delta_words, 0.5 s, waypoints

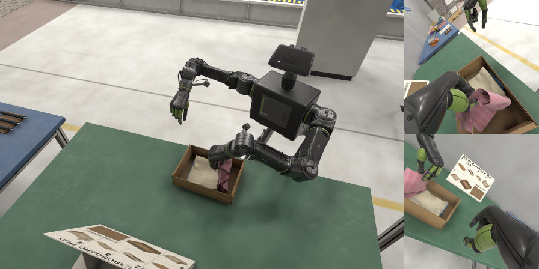R -110 850 888, -4 96 -26, -38 -26 -89, 14, tips 15 26 125, 15 68 125, 6 44 74, -10 41 66, -21 40 59. L 58 882 658, 6 100 5, 92 -3 -38, 0, tips 16 -36 125, 21 -52 126, 4 -50 127, -12 -47 122, -27 -49 109. Base. Camera 1014, -1 73 68, 100 2 0

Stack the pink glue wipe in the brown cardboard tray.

R open 1t500501500i500501500m500500500r500500500l500500500 L left 25 down 14 away 10 tipnear 1 tipright 2t501482493i499511496m501507497r500500500l500499500 B500500500
